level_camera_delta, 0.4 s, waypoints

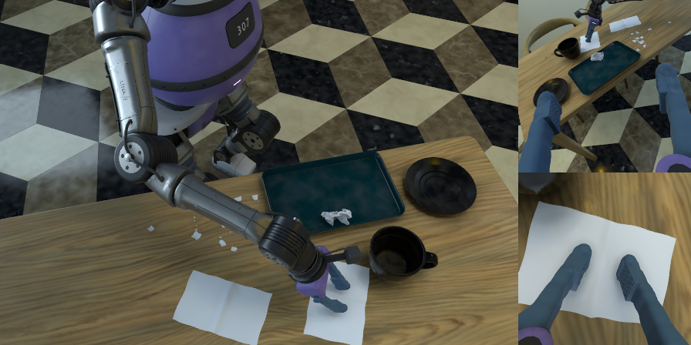R 154 867 332, 54 83 -13, -23 0 -97, 30. L 222 590 948, -26 35 -90, -96 1 28, 100. Camera 892, 0 81 59, 100 0 0

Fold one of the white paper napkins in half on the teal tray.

R500508500500500500500 L500500500
